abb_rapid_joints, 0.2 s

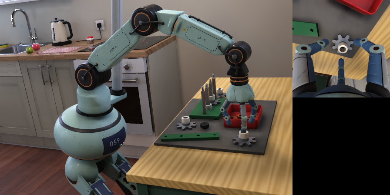R joints -8 39 68 -1 62 5, 589 84 79, 0 1 -100, 100 6 0, 73, tips 0 -44 147, 38 22 147, -39 22 147. Torso joints 161. Base. Camera 1054 -973 587, -61 73 -31, 79 60 -12
MoveAbsJ [-7.8,38.7,68.4,-1.4,61.9,5.1], vmax, fine, tool0;
g_MoveTo 72.7;
Set_thumb [0.0,-44.4,146.5];
Set_index [38.1,21.7,146.8];
Set_middle [-38.8,22.3,147.0];
Set_torso [161.4];
Set_base [0.0,0.0,0.0];

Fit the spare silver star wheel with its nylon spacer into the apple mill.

MoveAbsJ [-6.8,40.8,67.6,-1.3,60.6,1.2], vmax, fine, tool0;
Set_thumb [0.0,-44.2,146.5];
Set_index [37.9,22.5,146.3];
Set_middle [-38.7,22.3,147.1];
